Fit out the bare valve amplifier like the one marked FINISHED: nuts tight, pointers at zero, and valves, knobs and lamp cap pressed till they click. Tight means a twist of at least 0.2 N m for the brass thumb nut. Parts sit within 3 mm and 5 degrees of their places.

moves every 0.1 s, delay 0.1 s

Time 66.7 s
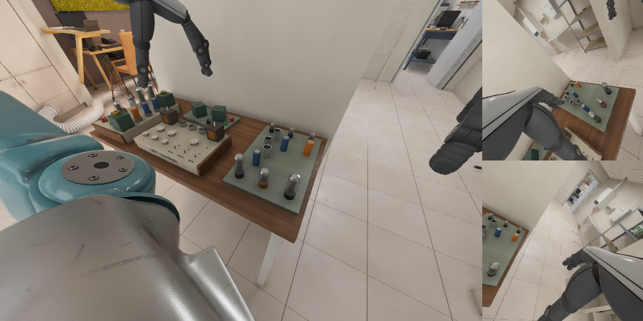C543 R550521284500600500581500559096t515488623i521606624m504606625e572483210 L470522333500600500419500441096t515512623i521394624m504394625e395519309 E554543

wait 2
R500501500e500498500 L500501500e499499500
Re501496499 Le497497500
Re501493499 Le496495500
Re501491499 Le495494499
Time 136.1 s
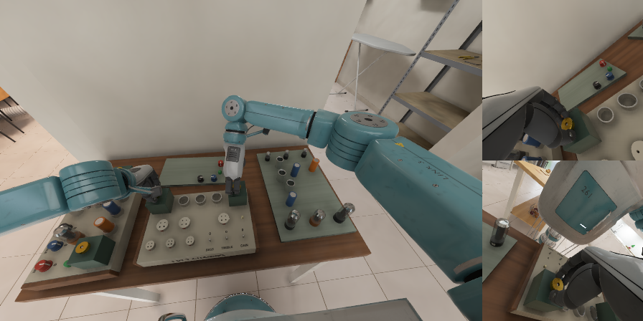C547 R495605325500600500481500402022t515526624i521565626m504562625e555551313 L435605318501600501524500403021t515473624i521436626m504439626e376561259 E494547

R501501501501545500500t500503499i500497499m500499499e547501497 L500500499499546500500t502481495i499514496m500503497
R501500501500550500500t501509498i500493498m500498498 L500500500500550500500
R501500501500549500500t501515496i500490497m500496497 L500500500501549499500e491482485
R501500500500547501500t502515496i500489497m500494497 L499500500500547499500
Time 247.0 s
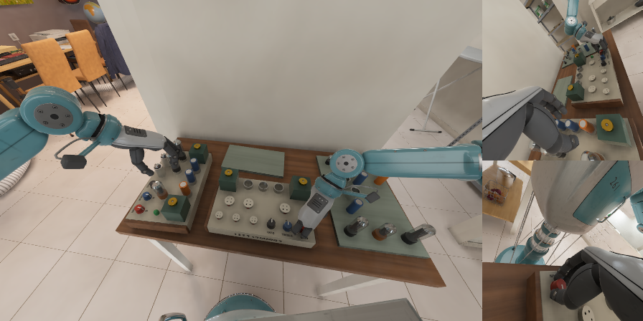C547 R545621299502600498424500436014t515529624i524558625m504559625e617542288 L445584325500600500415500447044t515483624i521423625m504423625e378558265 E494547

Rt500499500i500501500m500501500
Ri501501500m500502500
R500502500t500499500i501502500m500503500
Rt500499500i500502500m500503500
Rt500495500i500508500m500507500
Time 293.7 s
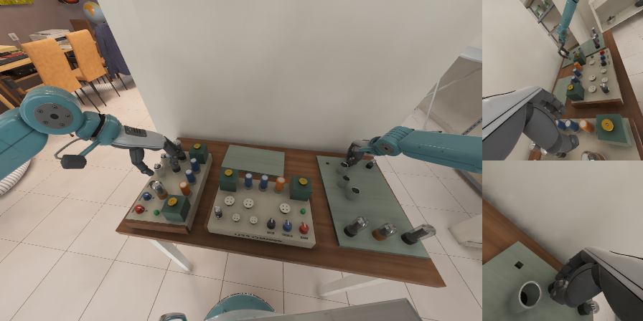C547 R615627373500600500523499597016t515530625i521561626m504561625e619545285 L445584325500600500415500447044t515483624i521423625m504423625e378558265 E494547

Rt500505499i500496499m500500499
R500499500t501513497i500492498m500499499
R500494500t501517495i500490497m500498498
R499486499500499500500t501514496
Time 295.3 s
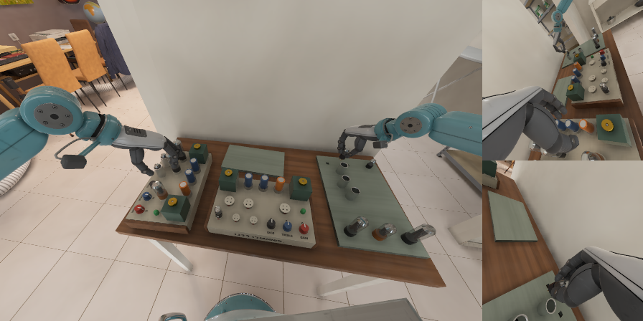C547 R592603360501600501464499593011t515533624i521558625m504560625e627539272 L445584325500600500415500447044t515483624i521423625m504423625e378558265 E494547

R474493486500480500500
R473493486500480500500
R473493485499481500500e498495504
R473492486499481501500
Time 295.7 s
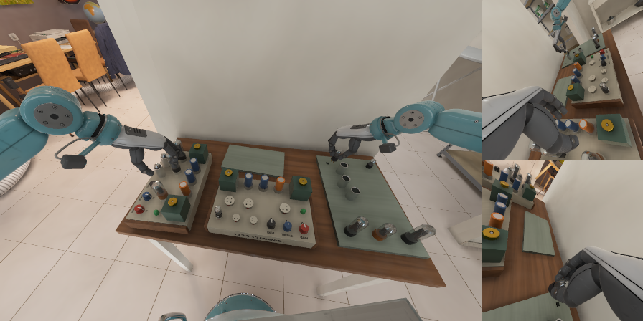C547 R581600354501600501438500579011t515533624i521558625m504560625e627539272 L445584325500600500415500447044t515483624i521423625m504423625e378558265 E494547

R474492486500480501500
R474493486500480500500
R474493486500481500500
R473492486499481500500
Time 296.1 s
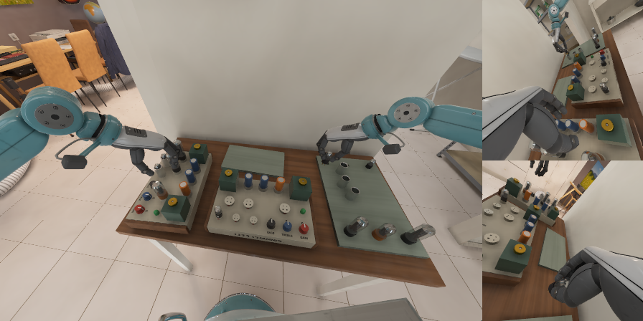C547 R570597348500600501418500558011t515533624i521558625m504560625e626538275 L445585326500600500415500447044t515483624i521423625m504423625e378558265 E494547

R474492486499480500500
R474492486500480500500
R474493486500481500500
R473494486500481500500e490496515
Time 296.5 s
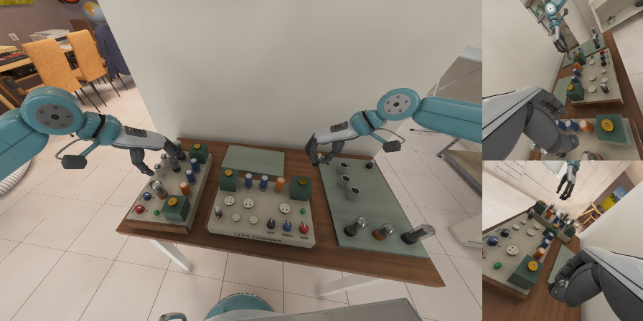C547 R559593342501600501405500532011t515533624i521558625m504560625e623537279 L445585326500600500415500447044t515483624i521423625m504423625e378558265 E494547

R473496486499480500500e488495517
R474498486499480500500e488497516
R474499486500481501500e487499516
R474501486500481501500
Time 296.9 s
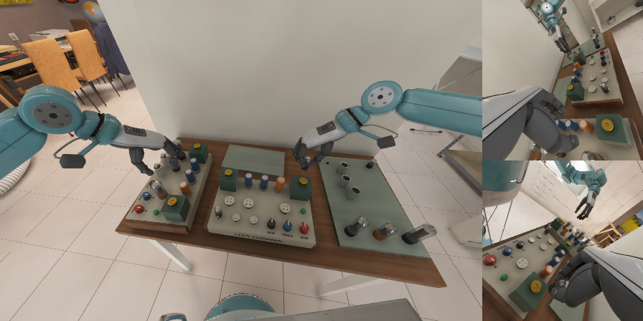C547 R547591336501600500400501504011t515533624i521558625m504560625e619535285 L445584325500600500415500447044t515483624i521423625m504423625e378558264 E494547

R474503486499480500500
R474504487500480500500
R474506486500481500500t502516495i499487495
R474507485500481500500
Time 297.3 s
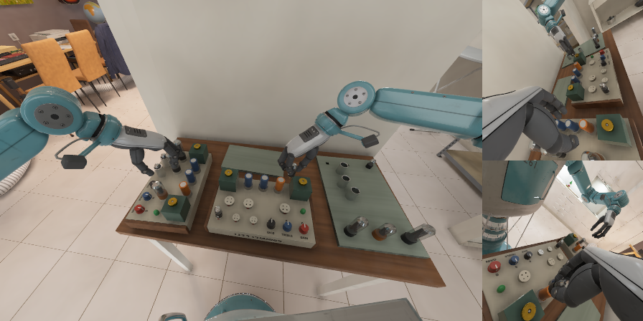C547 R535593329500600500404500472011t515533624i521558625m504560625e610537294 L445585325499600500415500447044t515483624i521423625m504423625e378558264 E494547

R474508486500481500500
R474509486499480500500e474502520
R473510486500480500500
R474512486500481500500
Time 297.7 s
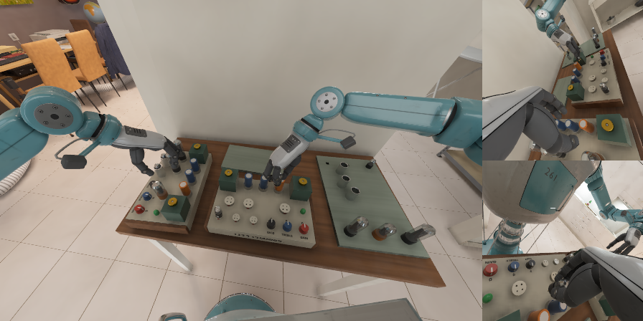C547 R525596324500600500414500449011t515532624i521557625m504560625e603538301 L445584325499600500415500447044t515483624i521423625m504423625e378558265 E494547

R474512486500481501500
R474513486500481500500
R473512486500480500500
R473512486500480500500e466505513
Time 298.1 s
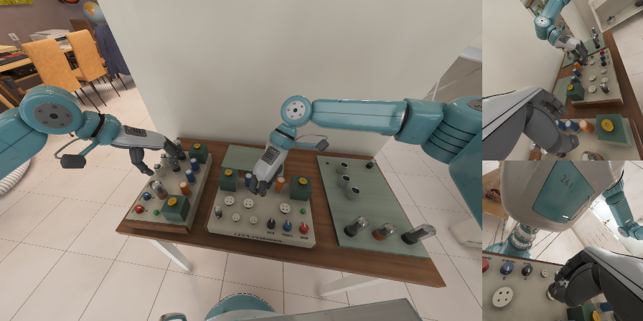C547 R514601318500600500432500427011t515532624i521557625m504560625e591541307 L445584325499600500415500447044t515483624i521423625m504423625e378558265 E494547

R474512486500481500500
R474512486500481500500
R475512486500481500500
R477511487501483500500
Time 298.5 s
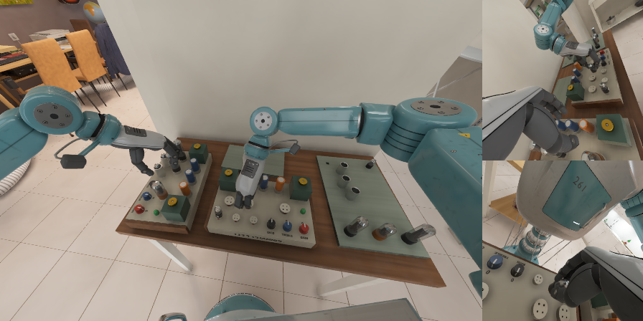C547 R503606312500600500455500411011t515532624i521557625m504560625e576544312 L445584325499600500415500447044t515483624i521423625m504423625e378558265 E494547

R482509490501487500500
R489505494500491500500
R495502497
hold
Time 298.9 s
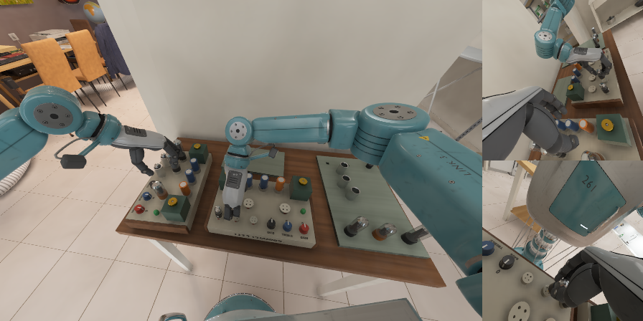C547 R495610307500600500475500403011t515532624i521557625m504560625e564547314 L445584325499600500415500447044t515483624i521423625m504423625e378558265 E494547

hold
hold
R501501500501500501500
R502502500501500502500
R503503500501500502500
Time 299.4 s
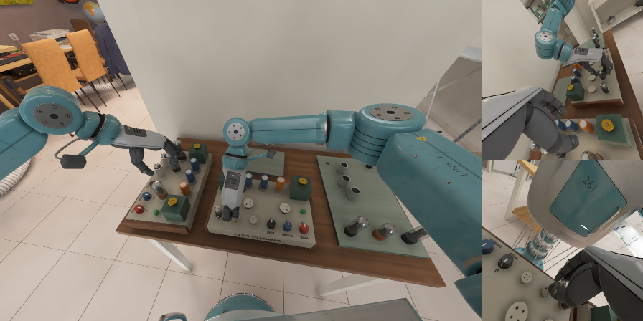C547 R495610307499600501475501403011t515532624i521557625m504560625e565548314 L445584325500600500415500447044t515483624i521423625m504423625e378558265 E494547

R503504499501500502500
R501505499e503499500
R501505500500500501500
R500503501
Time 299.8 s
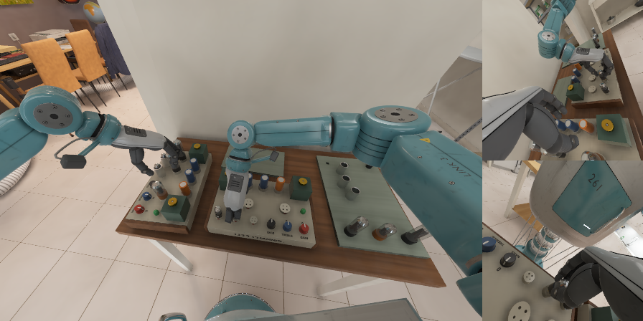C547 R496611307497600502475501403011t515532624i521557625m504560625e566548314 L445584325500600500415500447044t515483624i521423625m504423625e378558265 E494547

R500502500
R500502500
hold
hold
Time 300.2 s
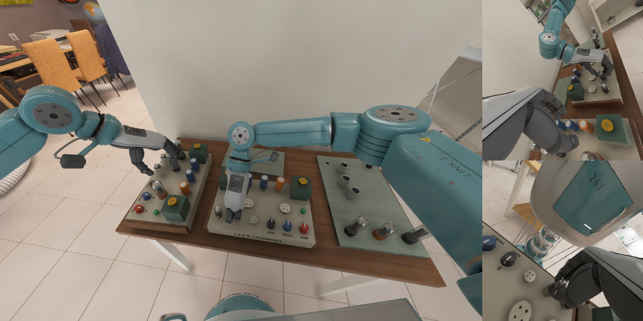C547 R496612307497600502475501403011t514532624i521557625m504560625e566548314 L445584325500600500415500447044t515483624i521423625m504423625e378558265 E494547

R500503500
R500505500
R500507500t504517495
R501508500
R501509500
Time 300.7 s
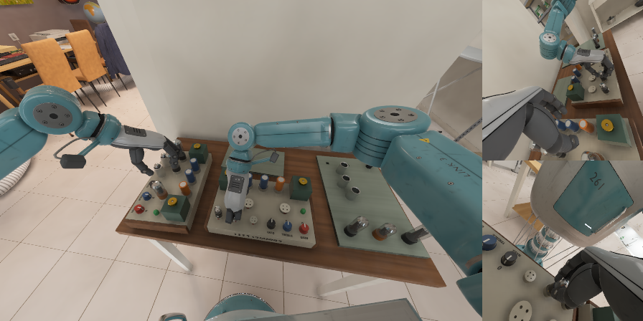C547 R496613307496600502475501403011t514532624i521557625m504560625e566548314 L445584325500600500415500447044t515483624i521423625m504423625e378558265 E494547

R501510500
R501510501
R501510502501500500500
hold
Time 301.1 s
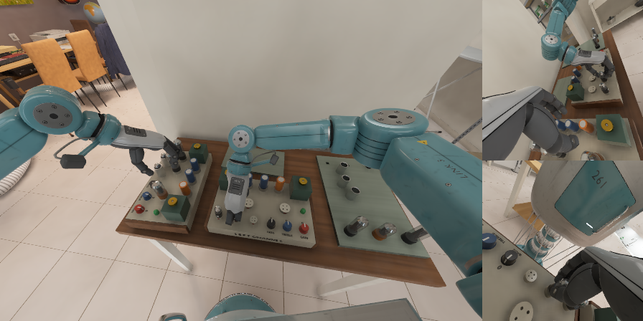C547 R496614307496600502475501403009t517533624i521555624m504559624e566549314 L445584326500600500415500447044t515483624i521423625m504423625e378558265 E494547

Rt500518494i499491497m500495499
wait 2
R500504501
R499502501t499513496i499493497m500496499
Rt500504499i500498499m500499500
R499502501t500499500i500501500m500501500
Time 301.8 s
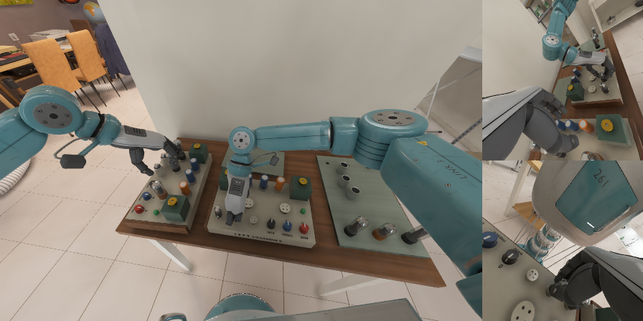C547 R496615307496600502475501403009t518533624i521555625m504559624e567550313 L445584325500600500415500447044t515483624i521423625m504423625e378558265 E494547

Rt500499500i500501500m500502500
Rt500498500i500502500m500502500
Rt500498500i500503500m500503500
Rt499494500i500508500m500506500
Rt498492499i500514500m500508500
Rt498495500i500514500
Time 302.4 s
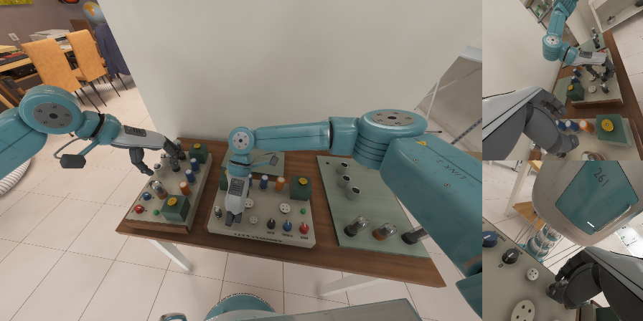C547 R496615307496600502475501403017t518529624i521560625m504563625e566550313 L445584325500600500415500447044t515483624i521423625m504423625e378558265 E494547

Ri500507501
Ri500501501
Rt499500500
R500499500i500498500m501500501
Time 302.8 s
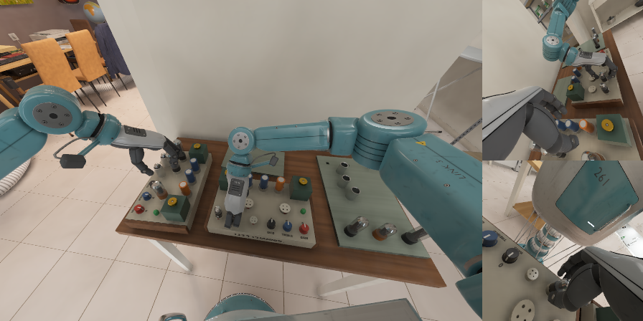C547 R496615307496600502475501403032t516524624i521572625m503570625e566550313 L445584325500600500415500447044t515483624i521423625m504423625e378558265 E494547

R500494500
R501487500t500499500i500501500m500501500
R503478501500502500500i500501500
R507472503500504501500e512483500
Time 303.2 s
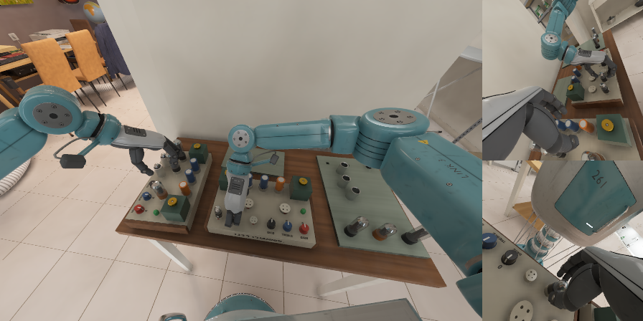C547 R496613307496600502475501403031t515524624i521570626m504570625e567549313 L445584325500600500415500447044t515483624i521423625m504423625e378558265 E494547

R514475506499509500500t500499500m500501500e523483497
R521482510499514500500e529488495
R526489512499517500500e535494492
R529493513499518500500e538496489
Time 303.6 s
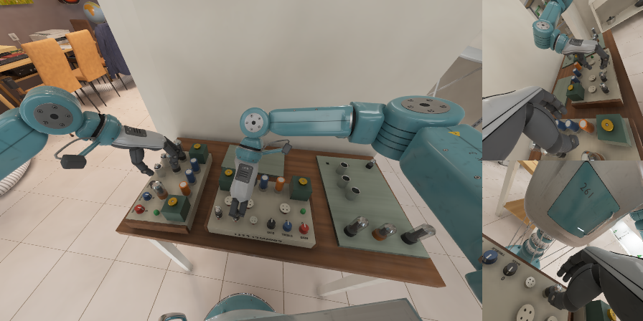C547 R502603309496600502463501407033t515523624i521571626m504571625e575543313 L445584326500600500415500447044t515483624i521423625m504423625e378558265 E494547

R530496513499519500500e537497487
R530497513499519500500e536497485
R530497513499519500500e534497484
R530497514499519500500e533497482
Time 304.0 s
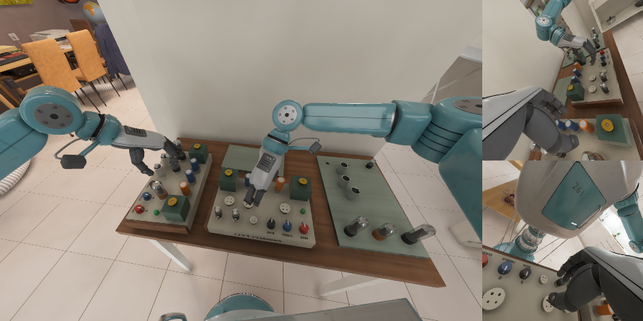C547 R516601316497600502437500423033t515523624i521571626m504571625e595541306 L445584325500600500415500447044t515483624i521423625m504423625e378558265 E494547

R530497514499519500500e531498481
R530497513499519500500e529498480
R530498513499519500500e528498479
R530497513499519500500e525498479
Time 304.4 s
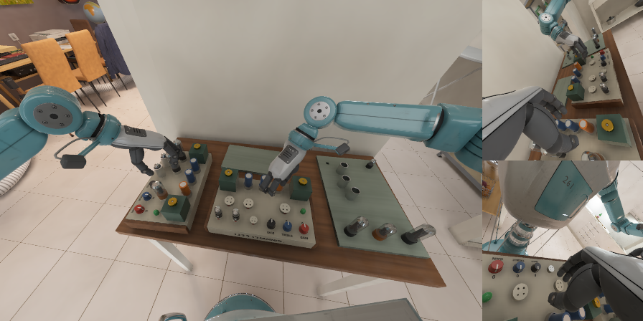C547 R527599321497600502420498440033t515523624i521571626m504571625e604540299 L445584325500600500415500447044t515483624i521423625m504423625e378558265 E494547

R530498514499519500500e523498479
R530498514500519500500
R529499513500519500500
R529499513499519500500
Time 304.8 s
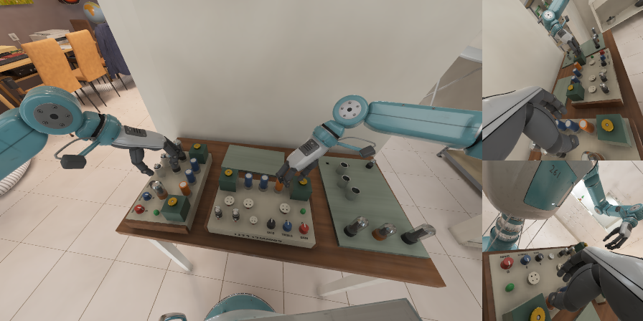C547 R539598326497600502406498465033t515523624i521571626m504571625e614540291 L445584325500600500415500447044t515483624i521423625m504423625e378558265 E494547

R530500513499519500500
R530501513499519500500
R530501513500519499500
R530502514500519499500
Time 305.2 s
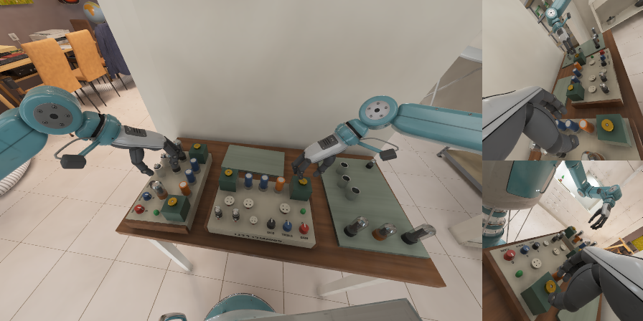C547 R552598332497600501400497492033t515523624i521571626m504571625e621540282 L445584325500600500415500447044t515483624i521423625m504423625e378558265 E494547

R530503514500519500500
R530504513499519500500
R530506513499519500500
R530507513500519500500e506497489
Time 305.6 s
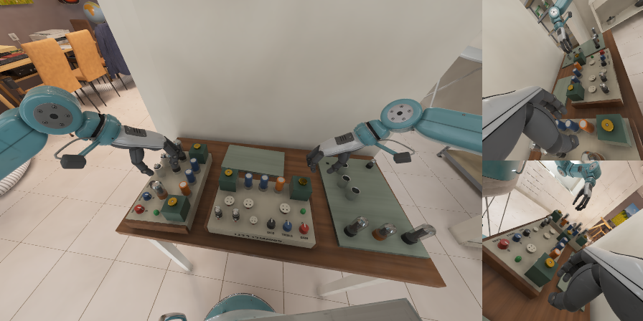C547 R564599338498600501402498520033t515523624i521571626m504571625e625541275 L445584325500600500415500447044t515483624i521423625m504423625e378558265 E494547

R529507513500519500500e505498490
R529506513500519499500
R530507513500519499500
R530506513500519500500
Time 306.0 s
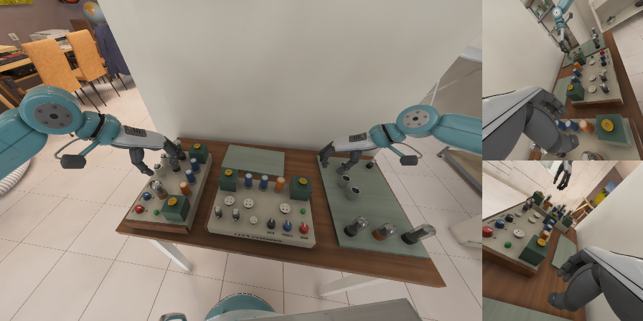C547 R578603344498600501413498550033t515523624i521571626m504571625e628540269 L445584325500600500415500447044t515483624i521423625m504423625e378558265 E494547

R530507513500519500500
R530507513500519500500
R529507513500519500500
R530506513500519499500
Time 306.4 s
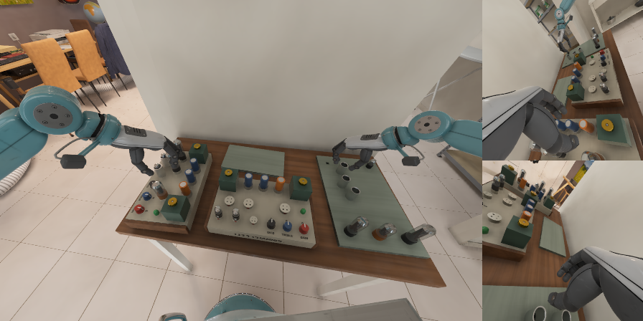C547 R589605349498600501428498569033t515523624i521571626m504571625e629541267 L445584325500600500415500447044t515483624i521423625m504423625e378558265 E494547

R530507513500519499500
R530507513500519500500
R530507513500519500500
R530506513500519499500
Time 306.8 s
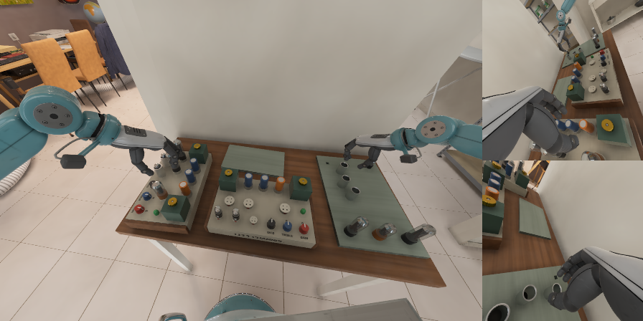C547 R602608354499600501450499586033t515523624i521571626m504571625e630542267 L445584325500600500415500447044t515483624i521423625m504423625e378558265 E494547

R529506513500519499500
R529507513500519499500
R530507514500519500500e496498510
R530507514500519500500
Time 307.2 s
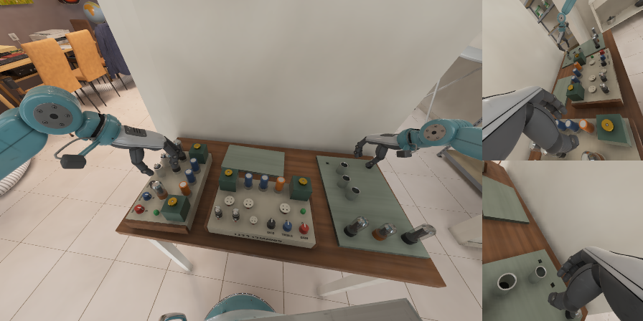C547 R614611360499600501476499597033t515523624i521571626m504571625e629542268 L445584325500600500415500447044t515483624i521423625m504423625e378558265 E494547

R530506514500519499500
R530508512500519499500
R528507512500518499500
R526507512500517499500
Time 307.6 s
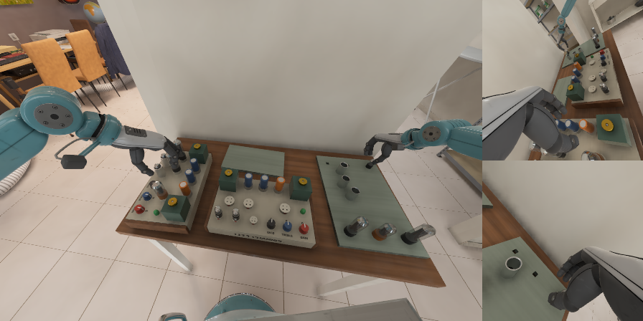C547 R627614366499600500503500600033t515523624i521571626m504571625e626542273 L445584326500600500415500447044t515483624i521423625m504423625e378558265 E494547

R520505510500513499500
R513504506500508499500
R507502503500504500500
hold
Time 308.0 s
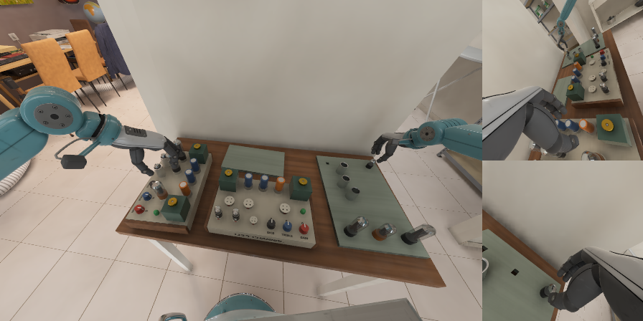C547 R636616370500600500522500598033t515523624i521571626m504571625e624544278 L445584325500600500415500447044t515483624i521423625m504423625e378558264 E494547

hold
hold
R500503500
R499506500
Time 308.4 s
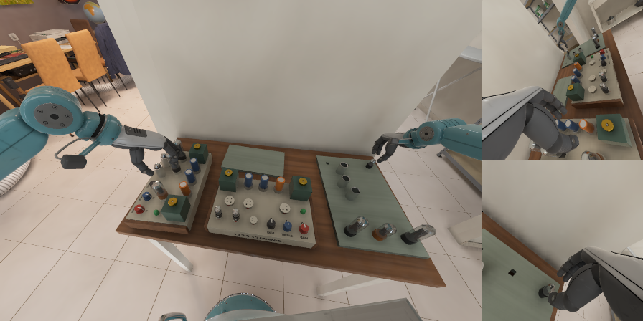C547 R636616370500600500523500597033t515523624i521571626m504571625e623544279 L445584326500600500415500447044t515483624i521423625m504423625e378558265 E494547

R499512500500500499500
R499516500t500503500i500497500m500498500
R500518500t500505500i500494500m500496500
R500517500m500496500
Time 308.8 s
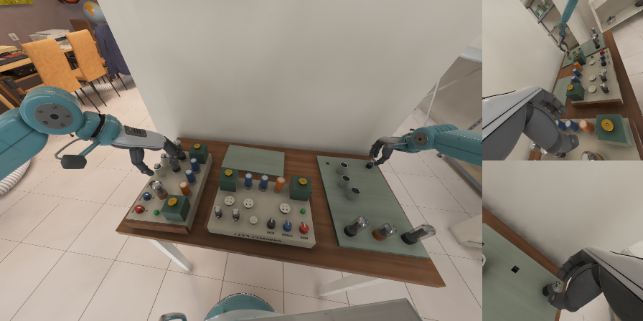C547 R636622370501600500523500597031t515524624i521570626m504570625e622546280 L445584326500600500415500447044t515483624i521423625m504423625e378558265 E494547

R500513500t500504500i500494500m500496500
R500507500t500504500i500494500m500496500
R500503500t500504500i500494500m500496500
Rt500504500i500494500m500496500
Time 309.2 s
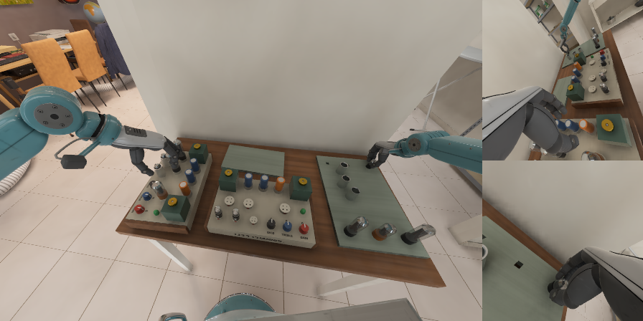C547 R636626370501600500523500597019t515529624i521562626m504565625e621548281 L445584325500600500415500447044t515483624i521423625m504423625e378558265 E494547

Rt500499500i500499499m500495500
Ri500499499
Rm500495500
R500499500t500505499i500497499m500500499
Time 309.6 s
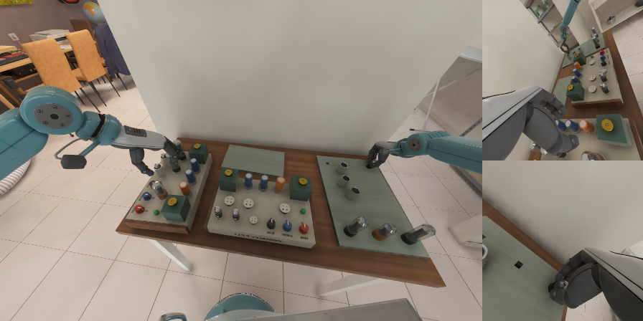C547 R636627370501600500523500597016t515529624i521560625m504560625e621548281 L445584326500600500415500447044t515483624i521423625m504423625e378558265 E494547

R500494500t501512497i499492498m500499499
R499487500
R496480498500497500500m500496498e506488493
R492476495500494500500t500511497i500492497e508485489
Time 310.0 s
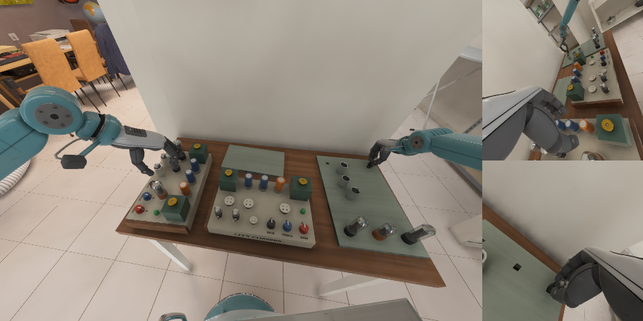C547 R636623370501600500523500597012t516532624i521558625m504561625e622547281 L445584325500600500415500447044t515483624i521423625m504423625e378558265 E494547

R485478492500490500500e510489485
R479484489500485500500
R475488488500482500500t501512497m501495499
R473489487500481501500t501514496i499492497m501495498
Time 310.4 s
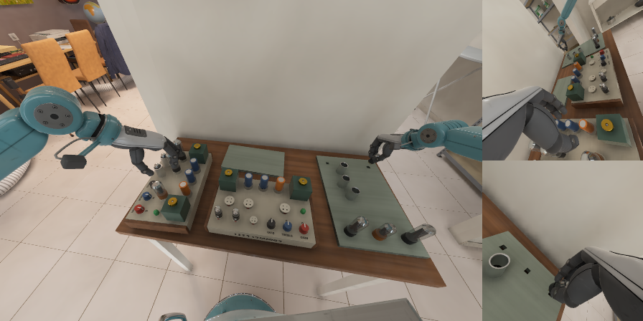C547 R629615366501600501506499600011t515532624i522556624m503561625e626542275 L445584325500600500415500447044t515483624i521423625m504423625e378558265 E494547

R472490486499481501500t501515495i499491497m501494498
R473490486499481500500t501516495i499490497m500493497
R473490487500481500500
R473490487500481501500i499490496
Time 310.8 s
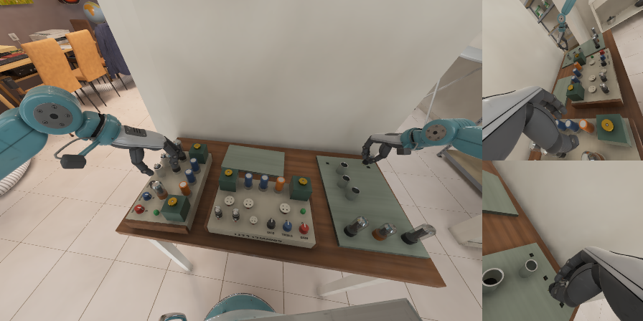C547 R618610360501600500478500598011t515533624i522556625m504561625e628542269 L445584325500600500415500447044t515483624i521423625m504423625e378558265 E494547

R473491486499481501500
R473491486499481500500
R473491487500481500500
R473491487500481501500
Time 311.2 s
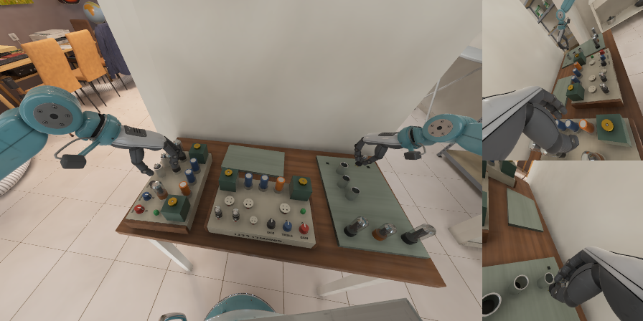C547 R606606355501600501452500588010t515533624i522556625m503561625e630541266 L445584325500600500415500447044t515483624i521423625m504423625e378558265 E494547

R473492486499481501500t502514496i499492497m501494497
R473492487499481500500t502510497i499495498m501495498
R472492487499481500500
R472492487500481500500
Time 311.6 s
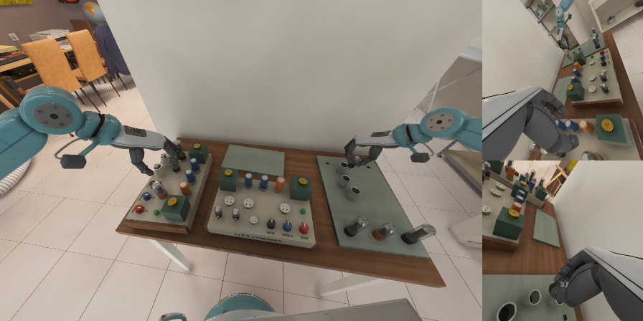C547 R595603349501600500430500571011t515532624i521556625m504561625e630541265 L445584325500600500415500447044t515483624i521423625m504423625e378558265 E494547

R473492486500481500500
R473492486499482501500e498495506
R473492487499482501500
R474491487500481500500
